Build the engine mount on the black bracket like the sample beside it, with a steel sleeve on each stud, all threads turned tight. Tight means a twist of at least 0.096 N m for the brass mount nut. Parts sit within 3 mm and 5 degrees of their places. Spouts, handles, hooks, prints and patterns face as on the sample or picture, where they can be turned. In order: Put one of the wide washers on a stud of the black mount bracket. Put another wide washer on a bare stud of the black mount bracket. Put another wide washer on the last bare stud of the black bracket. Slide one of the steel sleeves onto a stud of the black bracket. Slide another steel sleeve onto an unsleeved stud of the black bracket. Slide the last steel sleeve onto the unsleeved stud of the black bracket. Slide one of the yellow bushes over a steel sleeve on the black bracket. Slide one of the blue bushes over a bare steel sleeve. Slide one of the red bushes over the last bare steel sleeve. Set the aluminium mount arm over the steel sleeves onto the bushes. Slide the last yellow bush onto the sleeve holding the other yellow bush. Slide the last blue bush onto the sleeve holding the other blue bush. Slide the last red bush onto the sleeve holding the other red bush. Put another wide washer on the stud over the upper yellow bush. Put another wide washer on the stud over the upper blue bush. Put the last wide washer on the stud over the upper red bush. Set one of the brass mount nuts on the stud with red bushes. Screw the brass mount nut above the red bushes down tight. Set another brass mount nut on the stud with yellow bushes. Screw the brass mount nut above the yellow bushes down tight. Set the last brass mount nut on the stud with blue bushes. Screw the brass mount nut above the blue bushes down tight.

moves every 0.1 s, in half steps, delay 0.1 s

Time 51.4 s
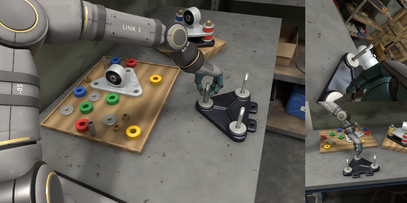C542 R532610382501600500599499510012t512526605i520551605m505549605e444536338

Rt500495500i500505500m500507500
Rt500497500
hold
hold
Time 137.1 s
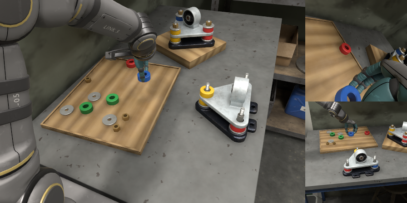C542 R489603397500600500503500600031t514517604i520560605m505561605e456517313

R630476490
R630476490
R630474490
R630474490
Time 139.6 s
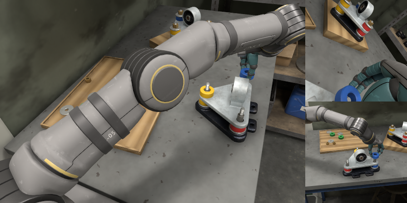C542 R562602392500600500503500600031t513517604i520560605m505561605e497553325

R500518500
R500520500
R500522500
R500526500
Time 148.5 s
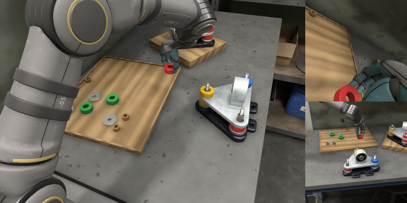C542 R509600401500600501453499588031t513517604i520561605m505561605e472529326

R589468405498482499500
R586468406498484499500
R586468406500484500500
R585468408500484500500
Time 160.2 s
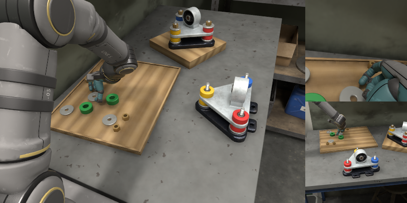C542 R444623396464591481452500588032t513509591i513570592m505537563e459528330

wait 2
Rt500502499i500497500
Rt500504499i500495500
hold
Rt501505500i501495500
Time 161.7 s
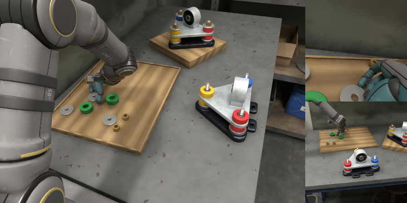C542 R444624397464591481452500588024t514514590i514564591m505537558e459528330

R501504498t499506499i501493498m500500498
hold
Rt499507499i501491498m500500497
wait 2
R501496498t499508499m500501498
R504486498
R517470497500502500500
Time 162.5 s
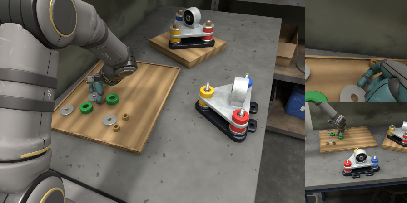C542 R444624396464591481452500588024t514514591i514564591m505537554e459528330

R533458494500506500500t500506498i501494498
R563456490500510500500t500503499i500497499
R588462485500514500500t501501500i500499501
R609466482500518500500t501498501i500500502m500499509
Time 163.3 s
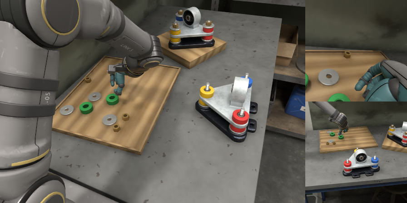C542 R463614393462591485462500593013t514521591i514555592m505536561e463524324

Rt501503500i501495500
Rt501503500i501495500
Rt500503500i500495500
Rt500503500i500495500
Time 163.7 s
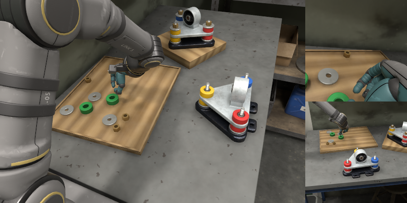C542 R463614393462591485462500593006t515525591i515550592m505537562e463524324

Rt500503500i501495500
R502498501t500503499i501495499
Rt500504499
R500496500t500497500i499509500
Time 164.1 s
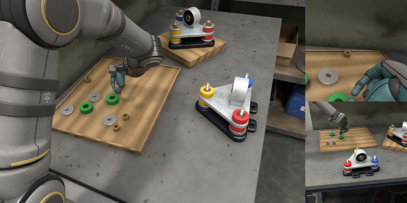C542 R463614393462591485462500593000t515528591i516544592m505537562e463524324

R494492501t499491500i498516500
R483490503t498485500i497520500
R467492506t497482501i497520500
R448500508500502500500t499487501
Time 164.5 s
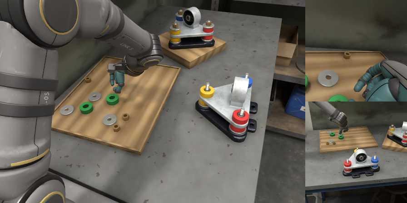C542 R462613394462591485462500593012t514522590i515557592m505537562e462523323

R430512510
R424522511t500497500
R433530510500502500500
R451530508
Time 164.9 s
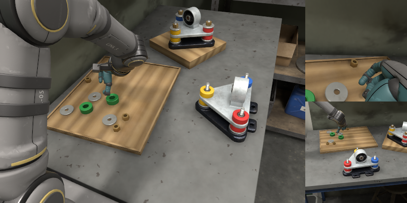C542 R451614395462591485463500593031t513510591i513570592m505537562e459522323

R468526505
R484518502
R494510501
hold
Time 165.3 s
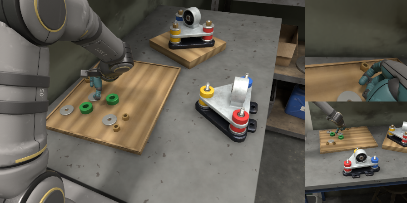C542 R444619396462591485464500593032t513509591i513570592m505537562e458524325

hold
hold
R502514501
R502528501
R502530501
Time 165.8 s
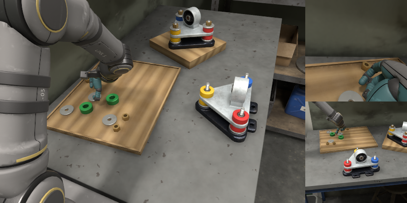C542 R444620396462592485464500593032t513509591i513570592m505537562e458524325

R502518501
hold
hold
hold
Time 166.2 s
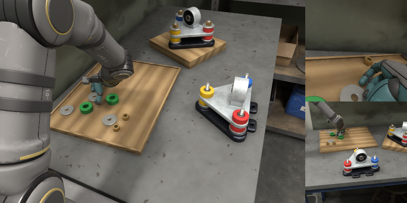C542 R444624397462591485464500593032t513509591i513570592m505537562e459526328

Rt501504499i501495499
hold
Ri501496500
Rt500505500i500495500
Ri500495500
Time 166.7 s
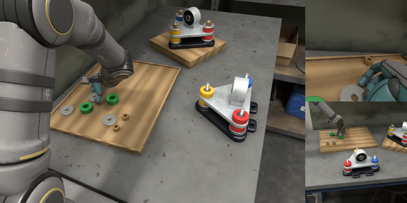C542 R444624397462591485464500593026t514513590i514566591m505537562e459526328

R501500498t500502500i500499500
R501502498i500498499
R500504500t500503499i501497499m500500498
R500504500i501496499m500500497
hold
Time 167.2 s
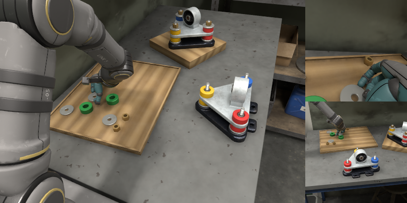C542 R444624397462592486464500593024t514514590i514564591m505537561e459526328

Rm500500497
R498504499
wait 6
R503496499
R506486499
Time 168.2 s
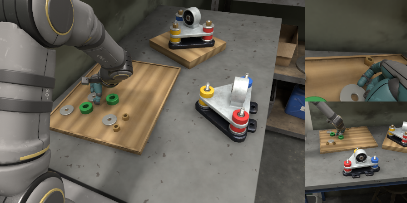C542 R444624397462592486464500593024t514514590i514565591m505537558e459526328

R517470497499502502500
R531456494499504502500t499504499i500495499m500500499
R561456488500508500500m500500498
R588460485500512500500t500504500i500496500m500500497
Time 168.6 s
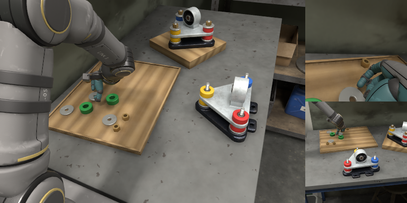C542 R446620396462591486465500594021t514516590i514562591m505537558e459524325

R610468481500514500500t500499501i500499501m500500506
R584478487500510500500t501502501i500496501
R546490493500506500500t501503501i500496501m500500506
Rt501504500
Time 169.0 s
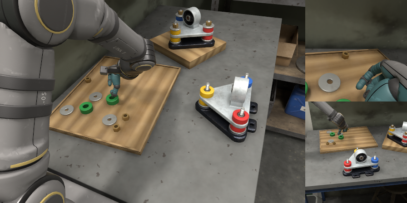C542 R462614393461591489472500596017t513518590i514558591m505536560e462522321

Rt501504500i501495500
Rt501504500i501495500
Ri500495500
Rt500503500i500495500
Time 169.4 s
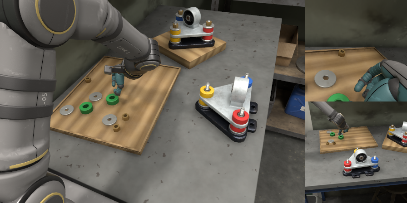C542 R463614393461591489473500596010t515522591i515553592m505536562e463522321

Rt500503500i501495500
Rt500503500i501495500
Rt500503500i501495500
Rt500504500i500495500
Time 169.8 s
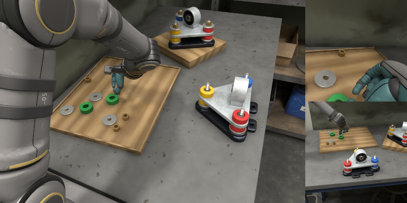C542 R463614393461591489472500596003t515526591i516547592m505536562e463522321

Rt500504500
Rt500505499
R500496500t500497500i499510500
R494490501t499490501i498516500
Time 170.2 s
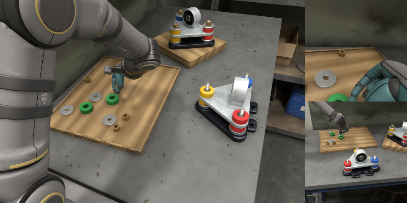C542 R463614393461591489472500596000t515530591i516543592m505536562e463522321

R482488502500498500500t499484501i498520500
R465492505500494500500t498482501i498520499
R447504510500492500500i498513500
R432514512500490500500t499492500i499508500
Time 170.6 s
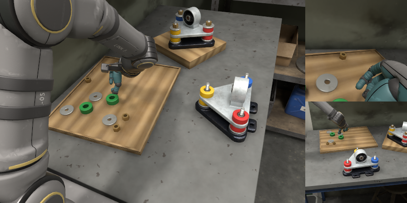C542 R460612394461591488471500596020t514517592i514562592m505537562e462521321

R431524513500490500500
R437528510500490500500t500498499
R456528508
R471524504
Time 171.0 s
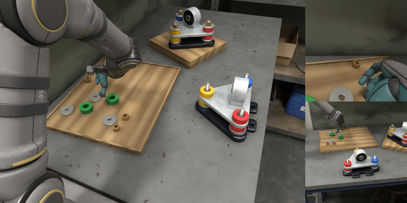C542 R449616396462592486466500594032t513509592i513570592m505537562e459523323

R486518503
hold
hold
hold
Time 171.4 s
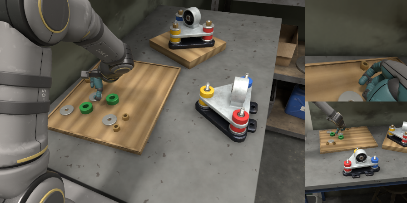C542 R445619396462591486465500594032t513509591i513570592m505537562e459524325

R503514499500498500500
R503528499
R502530501
R502518501
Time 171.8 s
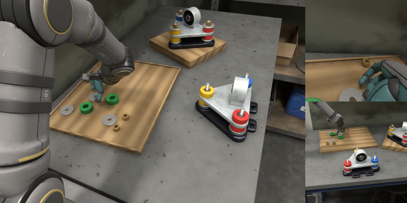C542 R445622396462592485464500593032t513509591i513570592m505537562e460525326

hold
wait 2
Rt500505499i500495499
hold
R500500500
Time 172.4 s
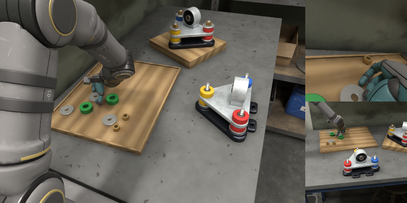C542 R445624397462592485464500593029t513511591i513568592m505537562e460526327

Rt501505500i501495500
Ri501495500
R501500498t500500501i500500501
R501502498t500501500i500498500
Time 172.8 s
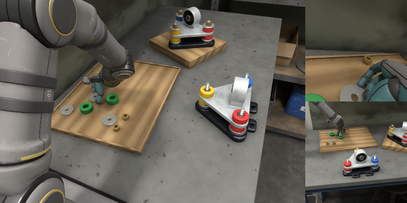C542 R445624397462592485464500593024t514514591i514564591m505537562e460526327

Rt499502499i500497499m500500498
R500504500t500504499i501495499m500500497
hold
Rm500500497
Ri500496499
R499504497
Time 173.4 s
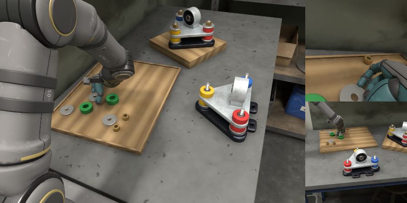C542 R445624397462592485464500593024t514514590i514564591m505537559e460526328

hold
hold
R500504500499500502500t499505499i500494499m500500498
hold
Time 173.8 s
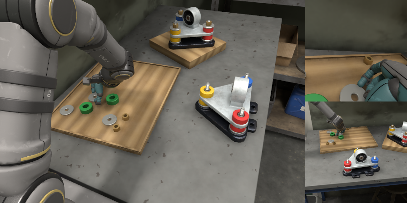C542 R444624396462592486464500593024t514514590i514564591m505537558e460526327

Rt499507499i501493499m500500498
hold
Rt499508499i501492498m500500498
hold
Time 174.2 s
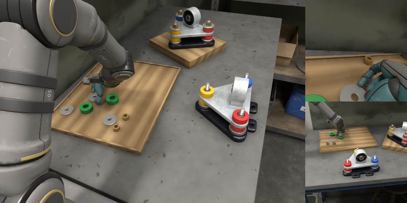C542 R444624396462591485464500593024t514514590i514564591m505537556e460526328

hold
R503496499m500501498
R506486499
R517470497500502500500
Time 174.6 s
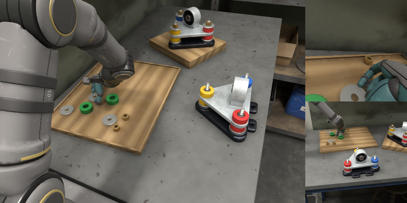C542 R444624396462591485464500593024t513514591i513564591m505537553e460526328

R531456494500504500500t500506499i501494499
R560456490500508500500t501504499i501496499
R585460485500512500500m500500501
R612466482500514500500
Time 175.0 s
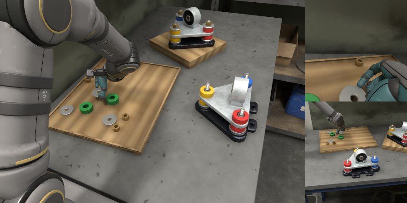C542 R451617395462591486467500594024t513514591i514564592m505538553e460523324

R624468478500516500500m500500502
R631470478500516500500
R632468476500516500500
R631468478500516500500
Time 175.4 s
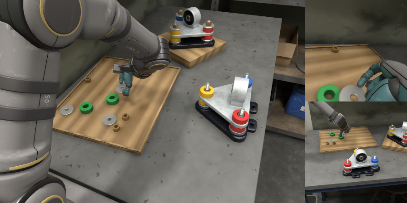C542 R472612392460591490476500597024t513514591i514564592m505538555e465522320

R632468476500518500500
R631470478500518500500
R631468478500518500500
R631468478500516500500m500500499
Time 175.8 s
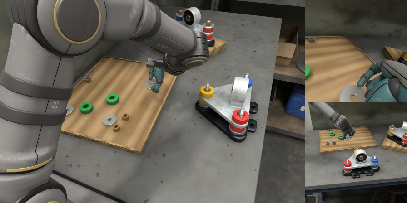C542 R495606388460591495486500599024t513514591i514564592m505538555e471524319

R631468478500516500500e543528508
R624472478500516500500e545532509
R613474480500516500500m500500501e543534508
R594482482500514500500
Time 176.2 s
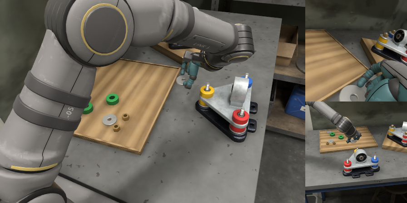C542 R517601385459591498496500600024t513514591i514564592m505538554e479528320

R577490487500510500500
R552502492
R531510497500504500500
R514510497
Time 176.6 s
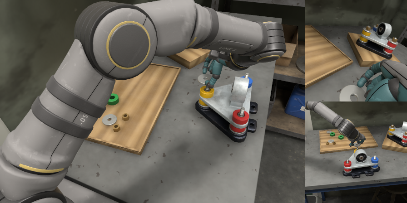C542 R530600383459591500501500600024t513514591i514564592m505538555e486534321

hold
hold
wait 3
R497500501
hold
